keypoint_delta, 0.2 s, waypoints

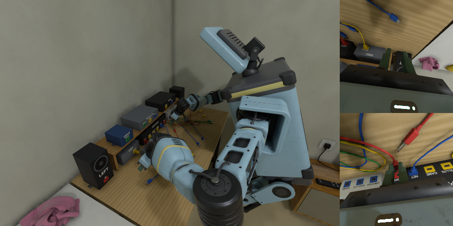R 6 666 1041, -40 89 21, -46 0 -89, 12. L -132 565 516, -45 86 23, -46 -1 -89, 29. Base. Camera 706, -1 48 88, 100 1 0

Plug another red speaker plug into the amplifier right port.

R491506509492500488504500508 L500500501 B500500500
